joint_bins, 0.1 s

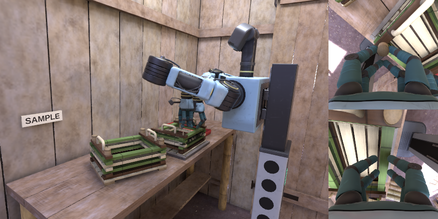R joints 104 25 -99 127 -81 80 94, 302 -26 135, 0 0 -100, -100 -10 0, 19, tips 19 -19 130, 19 16 130, -19 17 130, -19 -17 130. L joints 116 46 -104 138 -74 81 42, 299 113 170, 0 0 -100, 68 -74 0, 19, tips 18 17 131, 19 -18 131, -19 -6 130, -19 6 130. Torso joints 638. Base. Camera -173 1026 437, 54 -82 -19, -83 -56 4

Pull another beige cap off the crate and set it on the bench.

129 132 131 125 131 132 107 86 128 128 128 128 128 128 128 128 128 128 128 128 126 127 129 115 128 132 111 9 128 128 128 128 127 129 128 127 129 128 128 128 128 128 128 128
